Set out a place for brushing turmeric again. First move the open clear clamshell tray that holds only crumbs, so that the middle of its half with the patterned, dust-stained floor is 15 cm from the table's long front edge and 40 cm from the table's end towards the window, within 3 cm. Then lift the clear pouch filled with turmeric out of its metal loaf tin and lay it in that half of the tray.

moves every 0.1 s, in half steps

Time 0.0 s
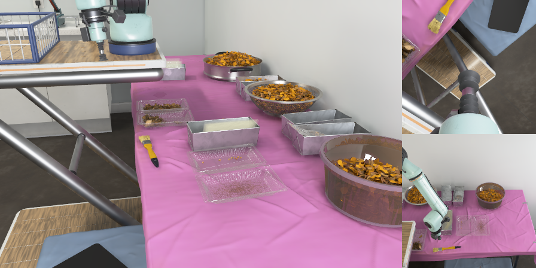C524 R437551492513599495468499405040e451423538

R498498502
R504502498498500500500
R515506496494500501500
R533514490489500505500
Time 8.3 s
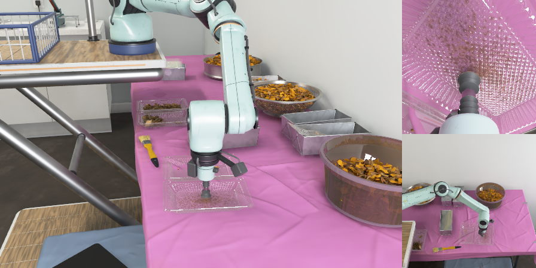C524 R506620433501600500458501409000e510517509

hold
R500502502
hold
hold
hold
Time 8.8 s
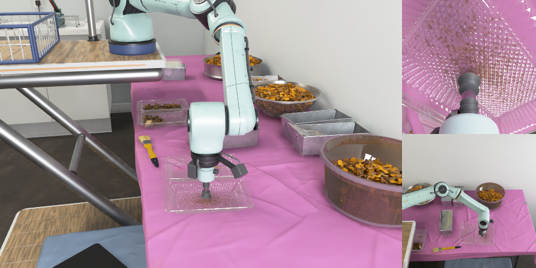C524 R506620433501600500458501409040e509518509

R500488502498500500500
R500474504494498501500
R505454509488496501500
R513436511480494500500
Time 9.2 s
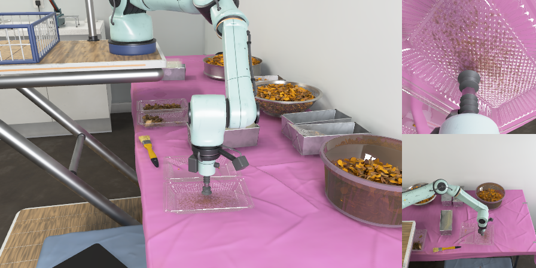C524 R507615434500600496460496409040e512512512

R526432523474492499500e548434560
R541436535470492501500
R551442546468492501500
R559448553466490500500
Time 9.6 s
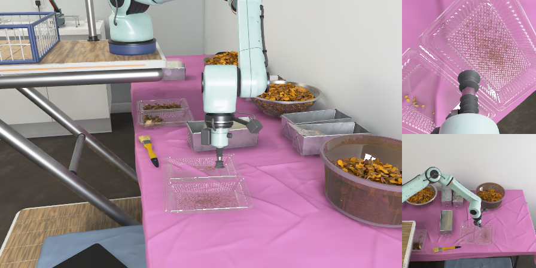C524 R515601441502596473465476409040e523497527

R562452555466490500500
R564456555468492501500
R562458555468492501500
R562458555466490500500
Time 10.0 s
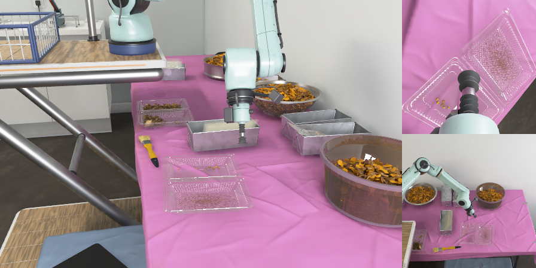C524 R530592453504587450472453416040e532489548

R562462555466490500500
R566468557468490501500
R570472560478490502500
R572476562489488505500
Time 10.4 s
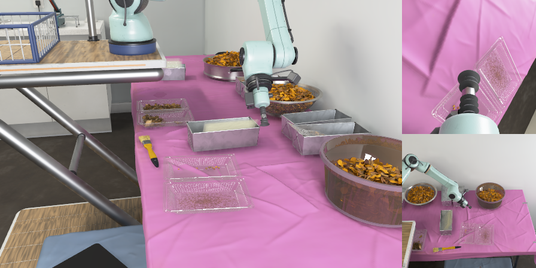C524 R545585466508573433478435427040e539492572

R568484560507488507500
R561490553523490507500
R553494548531490507500
R550496544533490510500
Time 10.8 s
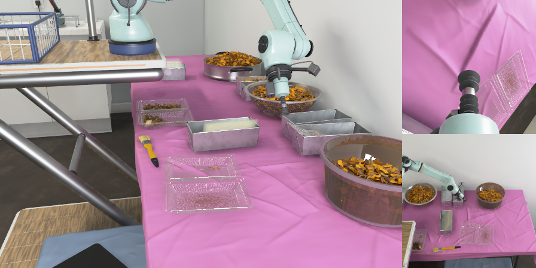C524 R559583478509582444488445417040e540495584

R550500544533490510500
R550502544531490507500
R550504544531490507500
R550506544533490508500
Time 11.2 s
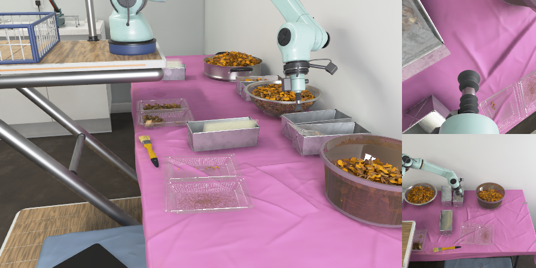C524 R571584487507594466498466406040e540493581

R550504544533490508500
R548506541533492508500
R544506539529492507500
R537504534525492507500
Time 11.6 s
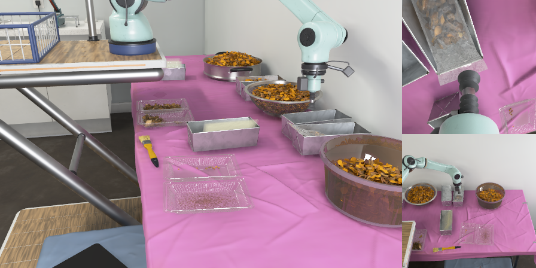C524 R582585496502600490506490401040e540495573

R525500525518496504500
R515498514510498501500
R505498507506498501500
hold
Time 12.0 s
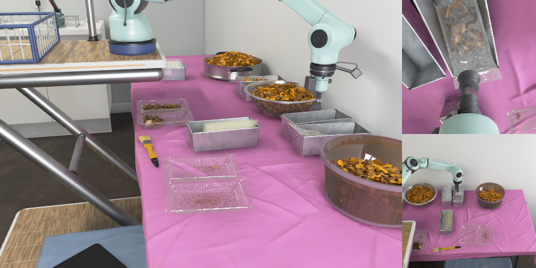C524 R586586500500600500509500400040e540497569

hold
hold
R498506502498500502500
R500518504497500508500
R502536504497500514500
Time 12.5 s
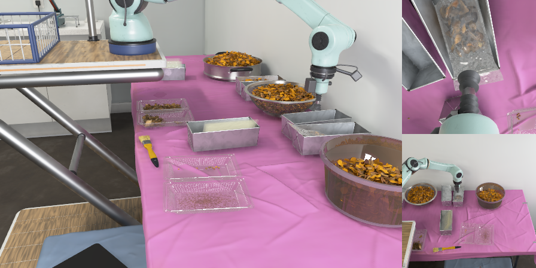C524 R586588500497600499509500400040e540499569

R502552504496500520500
R500558504496500520500
R498556502496500518500
R496544502
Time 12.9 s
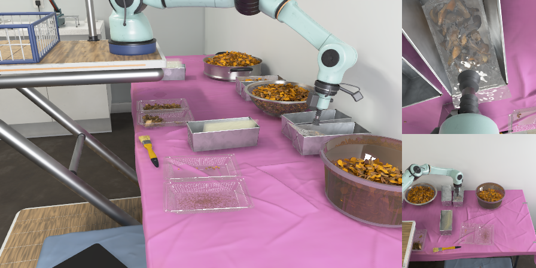C524 R587601500482598496509498400040e541515567

R494530501
R494518499500500500500
R494514499
R496506502
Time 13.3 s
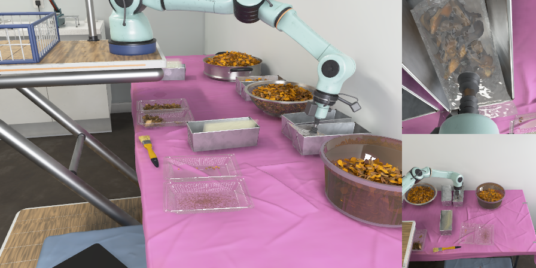C524 R586607500481598496509498400040e540519566

hold
hold
R498500502500500500460
hold
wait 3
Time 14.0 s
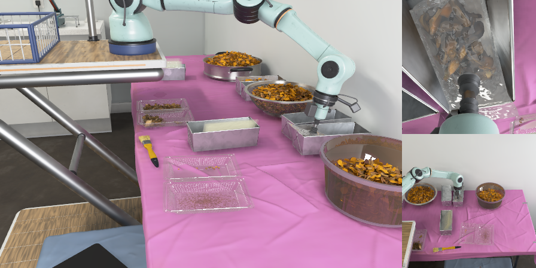C524 R586607500481598496509498400040e540519566

hold
hold
hold
hold
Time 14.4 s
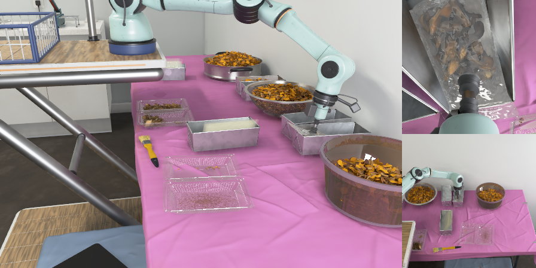C524 R586607500481598496509498400000e540519566

hold
hold
hold
R498492502500500498500e501500508
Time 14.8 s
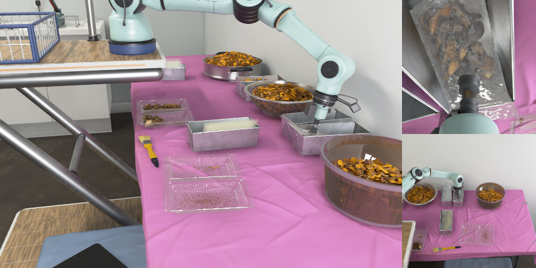C524 R586607500481598497509498400000e540519566

R498482502500502496500
R498466500501502494500
R496452498501502490500
R492440495501502488500
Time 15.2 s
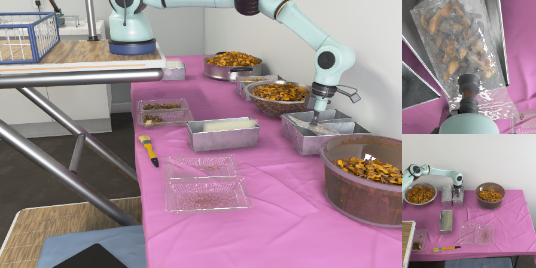C524 R586599500487599497508498400000e541513568

R491434493502502486500
R489438493501502488500
R489448493501502490500
R492464495501500492500
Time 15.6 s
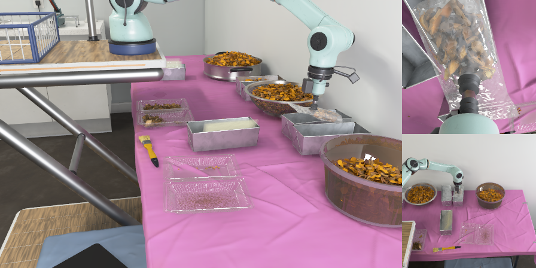C524 R583587499496600498506499400000e540499570

R496478498500500496500
R498488500
R498494500
hold
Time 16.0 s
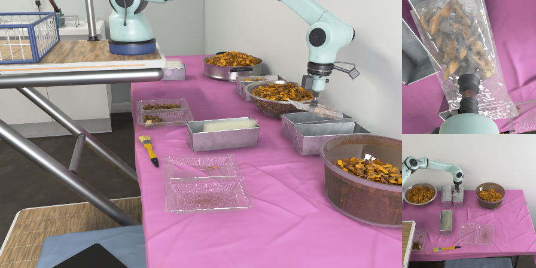C524 R583585498496600499506499400000e540497570

R498498500500500498500
hold
hold
R491494493
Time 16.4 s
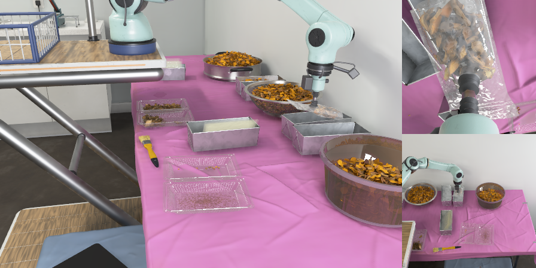C524 R583585498497600499506499400000e540496570

R481492486500500498500
R467490472500502496500
R452486459501502494500
R438484445501502494500
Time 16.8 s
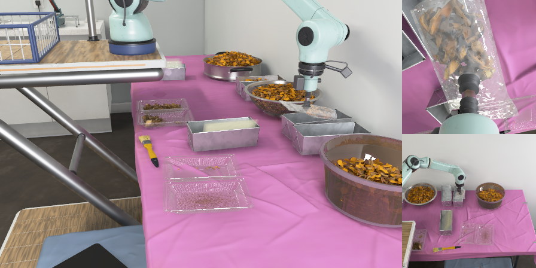C524 R575583491501600499505499400000e538492566

R428484438501500492500e485472456
R421488431501500492500e482474448
R421490431503502492500e476476441
R421494431503502492500e475480437
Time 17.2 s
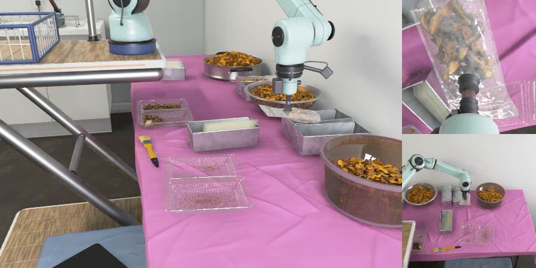C524 R558581476506600501504500400000e534486555

R421498431501502490500e471484434
R421500431501502490500
R421502431501502492500
R421504431501502492500
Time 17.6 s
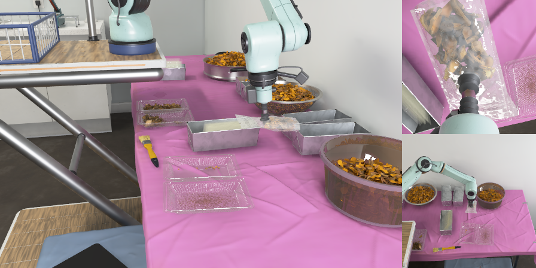C524 R540582460513599501503501400000e527484539

R421510431501502490500
R423518433501502490500
R425526435501500492500
R428534438501500494500
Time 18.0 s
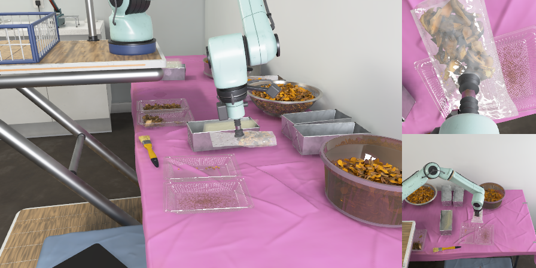C524 R524587445519598502502502400000e517486523

R430540440500502496500e461542437
R436546445e462550444
R439550449e462554446
R448548456
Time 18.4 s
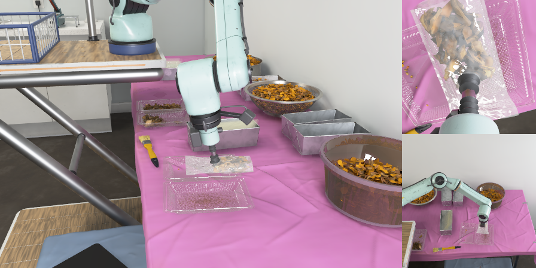C524 R510598433520598502501502400000e507497509

R459542465
R472530477
R483518488
R492506495
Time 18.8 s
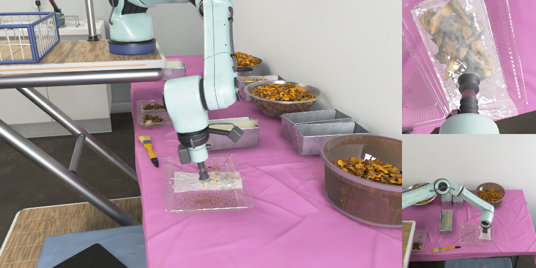C524 R505604428521598502501502400000e502504504

hold
R498498502
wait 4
R500498502
hold
hold
hold
R498504502
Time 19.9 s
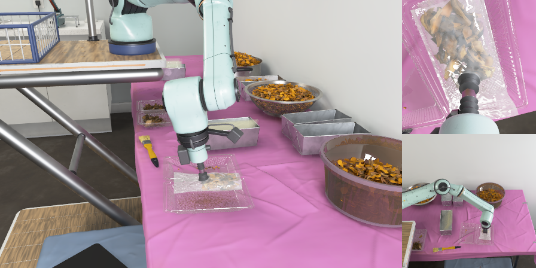C524 R505605428521598502501502400000e502504504

R498512502500500498500
R498524502
R498532500
R500530500
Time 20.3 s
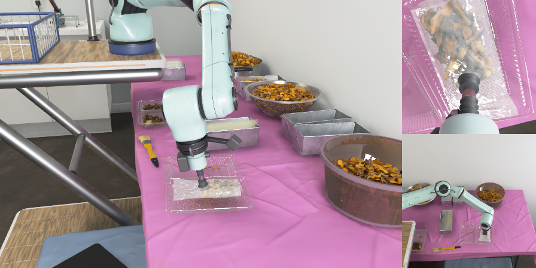C524 R504610428521598502501502400000e501508502

R500522502
R500514502
R498510500500500500530
R498506500
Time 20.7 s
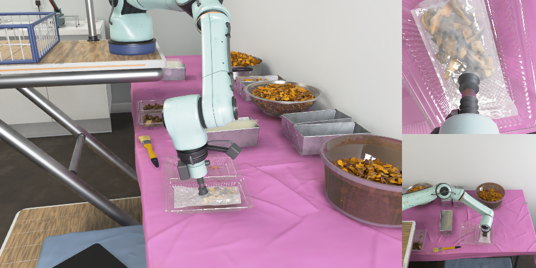C524 R505614428521598502501502400000e501511502

hold
hold
hold
hold
hold
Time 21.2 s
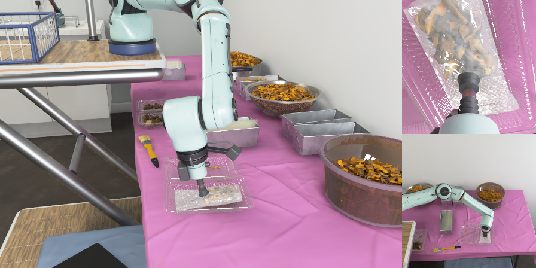C524 R504615428521598502501502400040e501512502

hold
R500486502498500500500
R500472504496500502500
R499460506487500505500
R499452508479502508500
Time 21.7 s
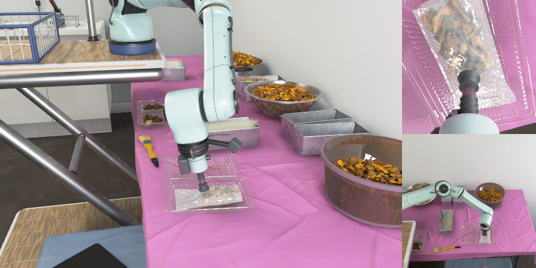C524 R505610429520598498501497400040e503506504

R501452510473504511500
R502456514468504515500e554460558
R502456520466502514500e557464567
R503452526466502514500e553462570
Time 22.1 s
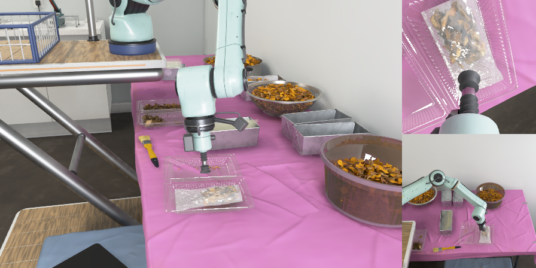C524 R505600432510596475500475403040e514496516

R505446533466504514500
R506446537468504515500
R506450537468504515500
R506456535468504515500
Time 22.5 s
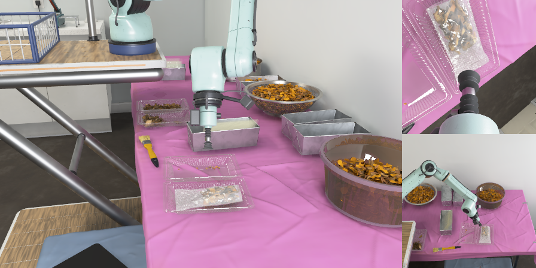C524 R507589439499587451502451413040e524488533

R505460531470504513500
R503464526475504511500
R502474518481502508500
R501484512487500505500
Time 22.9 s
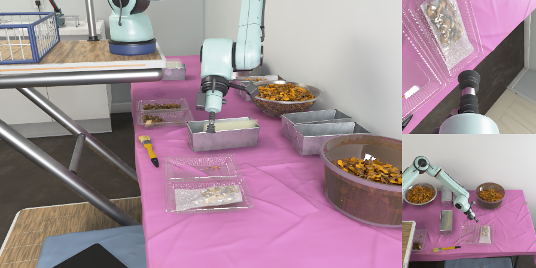C524 R508582445491576436505436423040e532488547

hold
hold
hold
R498496502
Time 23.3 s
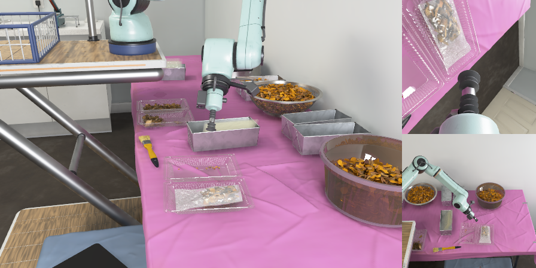C524 R509581445490574434505434425040e532488549

hold
hold
hold
hold
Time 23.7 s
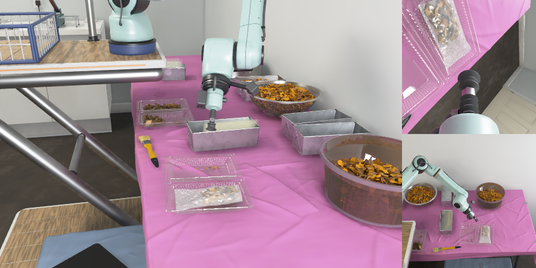C524 R509581445490575434505434425040e532488549

hold
hold
hold
hold
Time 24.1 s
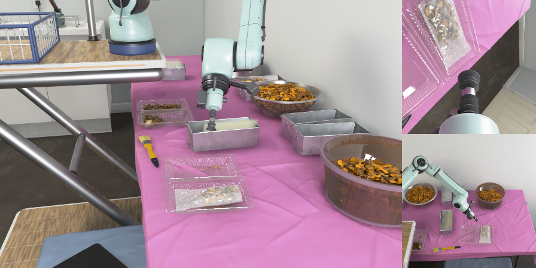C524 R509581445490575434505434425040e532488549

done
